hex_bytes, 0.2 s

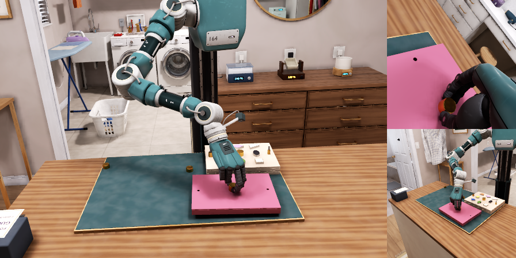R 92 554 869, 0 100 0, 47 0 -88, 18, tips 15 30 124, 23 62 125, 6 62 125, -10 42 56, -22 41 51. Base. Camera 1495, -2 39 92, 100 4 0

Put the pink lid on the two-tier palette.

8267D56F4800800800F6F800800800800800800800800800800800800800800800800800800
